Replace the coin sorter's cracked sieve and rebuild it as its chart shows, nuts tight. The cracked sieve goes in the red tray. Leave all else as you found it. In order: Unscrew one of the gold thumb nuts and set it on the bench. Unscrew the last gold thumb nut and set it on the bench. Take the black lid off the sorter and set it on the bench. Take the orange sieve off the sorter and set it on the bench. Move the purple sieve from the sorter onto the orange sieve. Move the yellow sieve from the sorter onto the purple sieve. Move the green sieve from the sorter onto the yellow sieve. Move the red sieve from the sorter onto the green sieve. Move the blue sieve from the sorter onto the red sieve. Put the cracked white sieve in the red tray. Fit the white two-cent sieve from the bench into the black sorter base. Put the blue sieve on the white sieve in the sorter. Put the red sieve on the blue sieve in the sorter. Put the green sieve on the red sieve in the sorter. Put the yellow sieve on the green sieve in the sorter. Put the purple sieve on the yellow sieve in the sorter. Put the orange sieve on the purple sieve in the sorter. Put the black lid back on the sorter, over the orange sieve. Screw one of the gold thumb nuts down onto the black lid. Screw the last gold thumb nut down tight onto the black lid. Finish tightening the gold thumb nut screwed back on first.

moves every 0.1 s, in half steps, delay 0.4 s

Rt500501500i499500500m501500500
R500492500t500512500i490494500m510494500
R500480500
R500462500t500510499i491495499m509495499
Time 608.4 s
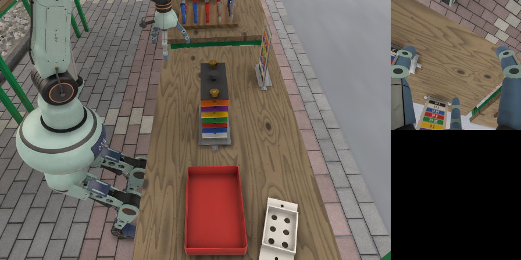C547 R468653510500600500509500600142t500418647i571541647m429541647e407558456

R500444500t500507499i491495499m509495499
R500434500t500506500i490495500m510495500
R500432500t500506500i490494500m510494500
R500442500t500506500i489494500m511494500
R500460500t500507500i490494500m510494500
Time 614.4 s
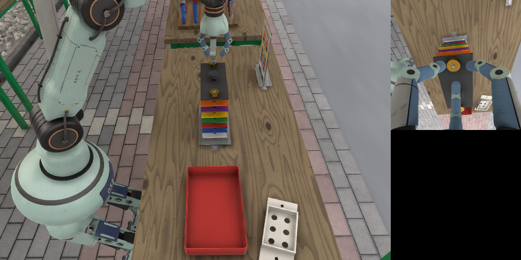C547 R512639468500600500580501440042t500471647i525515646m475515646e442568417

R494516502500584500500
R494516502500592500500
R496518501500594500500
R498516501500590500500
R499514498500576500500
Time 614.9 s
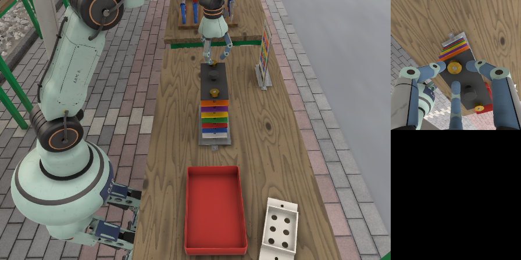C547 R511641468500600500547500412042t500471647i525515646m475515646e441568417

R499512498500558500500
R500510500500536500500
R501510502500518500500
R500506500
hold
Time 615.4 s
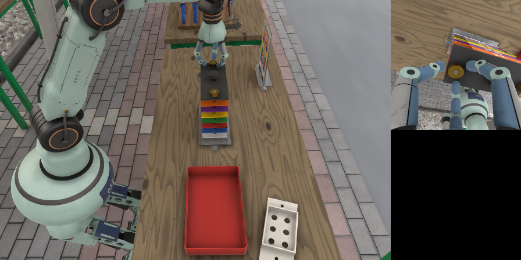C547 R510646468500600500470500404042t500471647i525515646m475515646e441568417

hold
hold
R501498502
R501496502
hold
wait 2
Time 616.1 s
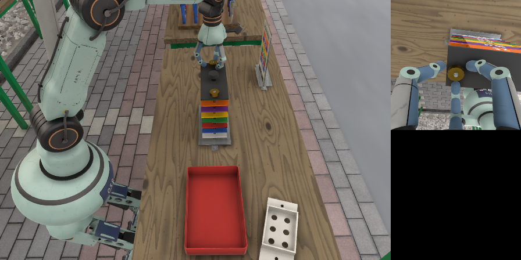C547 R510647468500600500459500409042t500471647i525515646m475514646e442568418

R500500500502498499500t500505500i496498500m504498500
R500502500502494499500
Rt500505500m504498500
R500500500t500505500i496498500m504498500
Rt500505500i496498500m504498500
Rt500505500i496498500m504498500
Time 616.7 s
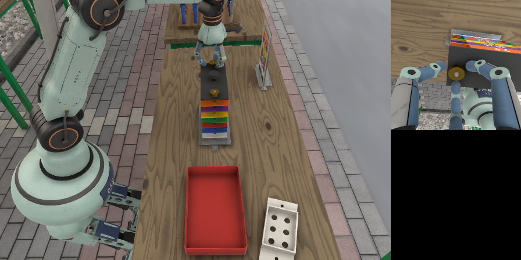C547 R510647469500600500460500408039t500473647i524514646m476514647e442568417

Rt500505500i496498500m504497500
Rt500499500i501500500m504497500
Rt500505498i495496498m505497498
Rt500514493i482489490m517490490
Rt500520490i476486486m522487486
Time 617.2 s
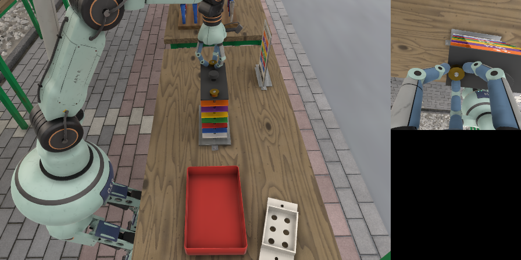C547 R510647469500600500461500408027t500480647i520512647m481511647e441568417

R500500500500498500500
R500500500499488498500t500518491i479487487
R500500500500480500500
R500498500500476500500
R500498500500472500500t500520490i478483485m524487485
R498500501500472500500t500523488i476481483m527487482
R498500501500474500500t500525486i475478480m531486479
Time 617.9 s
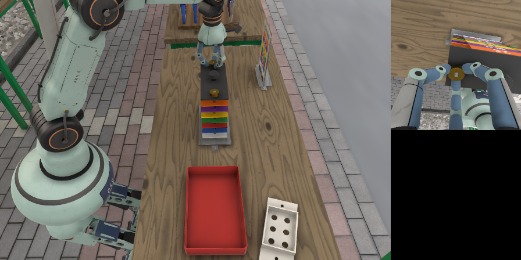C547 R510647469500600500465500406022t500482646i517511646m484510646e441568417

R498498501498474501500m531487479
R498498501498472501500i478476481m532488479
R496498501500470500500i479475481m533490479
R496498499500472500500
R496498499500472500500i479475481m535492478
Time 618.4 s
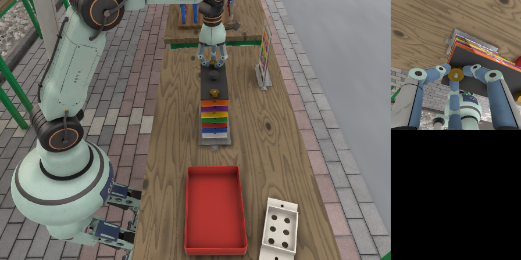C547 R511647468500600501488501401022t500482646i514514645m482506646e441568417

R498500499500472500500
R499498498500470500500i475477480m533494480
R502498499498468501500
R502498499498466501500i476475480m533497481
R501498498500466500500i477473479m534499480
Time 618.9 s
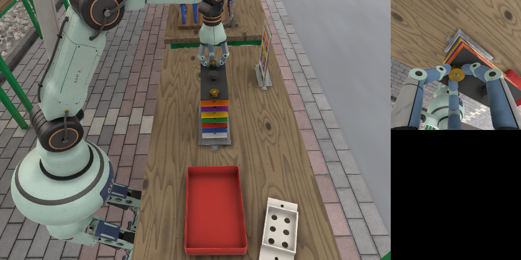C547 R510647469500600500513500401021t500483646i516511646m482504645e441568417

R501498498500476500500t499522487i478471479
Rt499522487i479469479m535502481
hold
Rt499522487i480468479m535504481
R502498499500498500500
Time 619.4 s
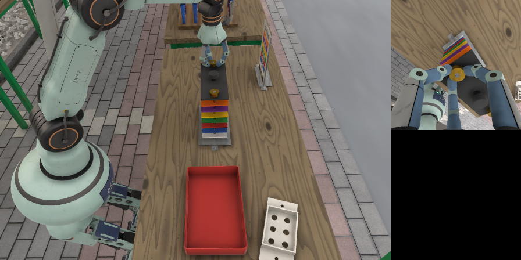C547 R510647469501600500541500409020t500484645i515515645m482501645e441568417

R502498499500490500500t499522487i480467478m535505481
R504498499500480500500
R504498499500476500500t499522487i480466478m536506481
R504498499500474500500t499522487i480466478m536507481
R504498499500472500500t499522487
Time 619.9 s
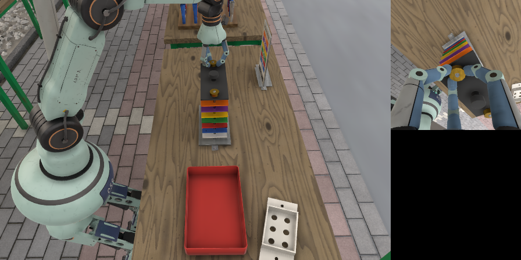C547 R510647469501600500544500410020t500484645i515514645m483502645e441568417

R507500502500472500500t499522487i473476478m532499481
R512498507502482499500i462495480m517476483
Ri478509493
Rm509471487
R512500505
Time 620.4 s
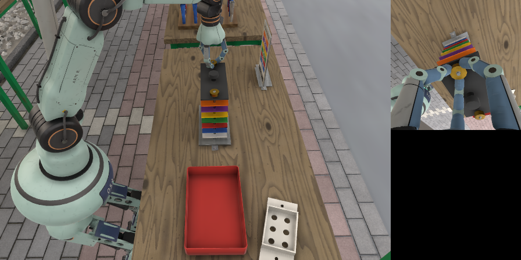C547 R509647468500600500562500421024t500484645i526498645m495517643e441568417

R512498505t500515491i486505495m511480489
R512490505t500505497i496501498m504493497
R510480505t500499500i501501500m500501500
R509472503t500498499i503501500m498502500
R504474501t500496499i504502500m496503500
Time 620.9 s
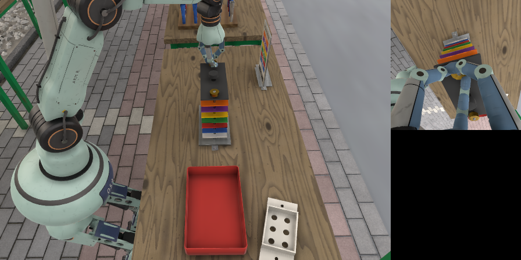C547 R509647468500600500568500427019t500486645i510485636m500521641e441568417

R500486500t500490501i511512506m484500504
Rt500490502i512518509m483500505
Ri509521508m483496504
R500500500t500496501i505516505m489496503
Ri502511502m492494501
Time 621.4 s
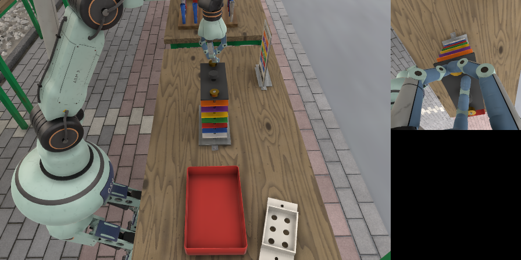C547 R510642468500600500568500427023t500482644i513486636m499522641e441567417

R500510500i501507501m495496501
R500520500t500499500i501504501
R500526500
R500524500
R500516500m499500500
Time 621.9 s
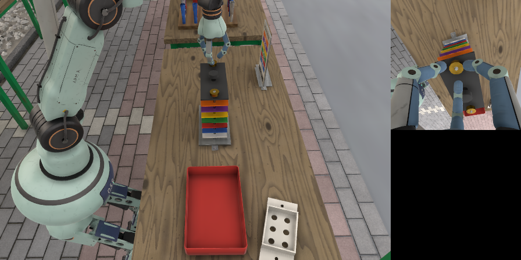C547 R510641469500600500568500426038t500472646i524510646m478517646e441567417

hold
hold
hold
R500500500498498501500t500512500i490495500m510494500
R502500499
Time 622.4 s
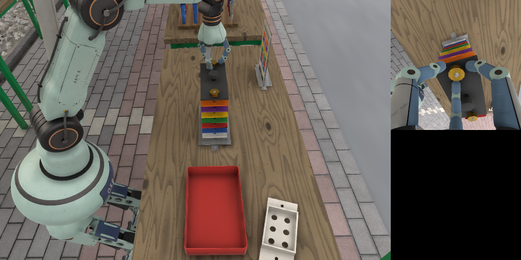C547 R510647469500600500568500426041t500471646i525514646m476515647e441568417

R502500499500496500500t500509500i492496500m508495500
R499498498500496500500t500503499i495497498m504497498
R499500498500496500500t500506496i492495495m508495495
R500500500500488500500t500509495i488493493m512494493
R500498500500450500500t500506497i493496496m507497496
R500498500500410500500
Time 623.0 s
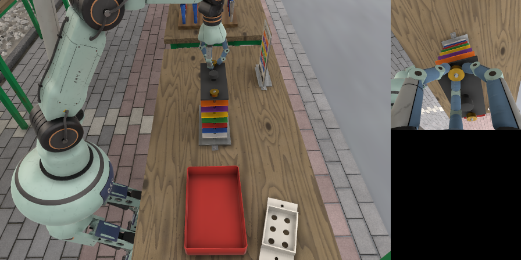C547 R510647469500600500569500428025t500480647i518511647m482511647e442568418

R500498500500390500500i494495497
R500498500500386500500t500507497i492494496m509497496
R500496500500384500500t500508497i491493496m511496496
R500496500498384501500t500508496i490492495m512496495
R500496500498384501500
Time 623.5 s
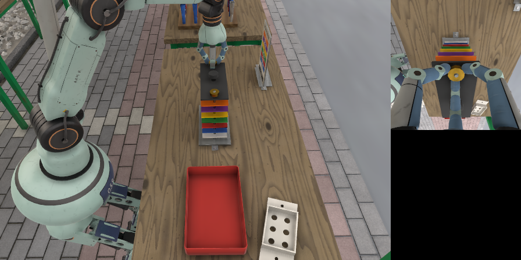C547 R510647468500600500590500457024t500480646i517511646m482509646e441568417

R500498500500386500500
R500496500500386500500
R500496500500384500500
R501496502498386501500
R498496501498388501500
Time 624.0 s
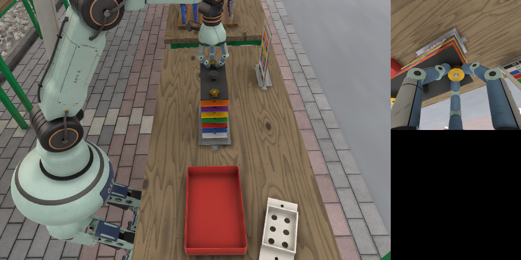C547 R510647468500600500580500560023t500480646i517510646m482509646e441568417

R498496501500386500500
R498496501500384500500
R498496501498386501500
R498496501498386501500i491492494m511497495
R498496501500384500500
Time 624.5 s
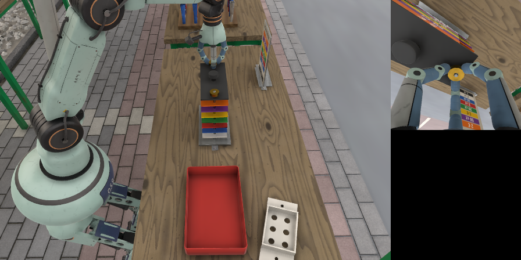C547 R511647468500600500487500599023t500480646i517510646m482509646e441568417

R498494499500388500500
R499494498500386500500
R500494500500394500500
R499494498500432500500
R499496498500476500500
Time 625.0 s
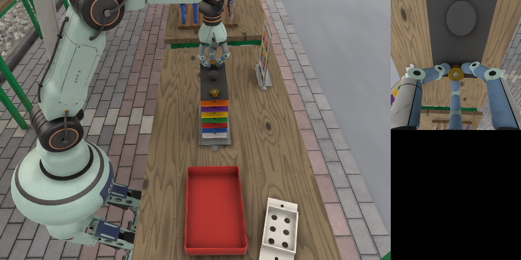C547 R511647468500600500407500536023t500480646i518509646m483509646e441568417

hold
hold
Rt500504499i495496498m505498498
R499496498500510500500t500501500i500500501m501500500
R499496498500552500500t500498500i502501500m498501500
